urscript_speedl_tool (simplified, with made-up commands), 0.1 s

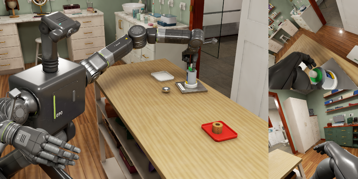R -197 472 664, 75 58 32, 55 -28 -79, 96, tips 15 -12 123, 21 106 124, 4 106 125, -13 107 122, -28 104 102. L 314 568 1547, 0 100 -1, 9 -1 -100, 48, tips 15 -15 124, 24 -78 126, 6 -78 125, -10 -40 66, -22 -39 60. Base. Camera 699, -1 41 91, 100 2 0

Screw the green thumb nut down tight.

right: speedl(in_tool([0.000, 0.000, 0.000, 0.00, 0.00, 0.00]), a=5)
right: rq_move(0)
right: set_thumb([0.000, 0.000, 0.000])
right: set_index([0.000, 0.000, 0.000])
right: set_middle([0.000, 0.000, 0.000])
right: set_ring([0.000, 0.000, 0.000])
right: set_little([0.000, 0.000, 0.000])
left: speedl(in_tool([-0.003, 0.005, 0.000, 0.01, -0.04, -1.22]), a=5)
left: rq_move(151)
left: set_thumb([0.001, -0.016, 0.000])
left: set_index([0.000, 0.020, 0.000])
left: set_middle([0.000, 0.023, 0.000])
left: set_ring([0.000, 0.000, 0.000])
left: set_little([0.000, 0.000, 0.000])
set_base([0.000, 0.000, 0.00])
